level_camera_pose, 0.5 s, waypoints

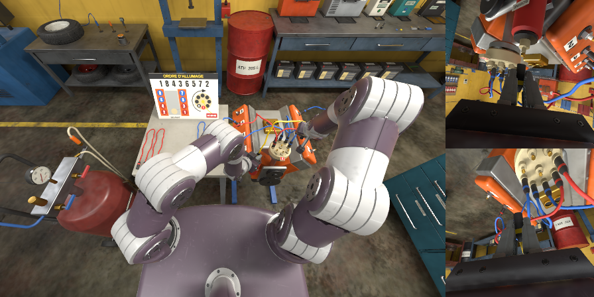R 371 613 471, 22 84 49, -92 0 40, 15. L 173 730 423, 59 53 61, -72 0 69, 15. Base. Head 0 57. Camera 1748, 0 84 54, 100 0 0
R593653368522584549408500540015 L543683356559553561428500569015 B500500500 E500500

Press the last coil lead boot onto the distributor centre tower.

R592653368521584549408500540001 L543685356559553561428501569000
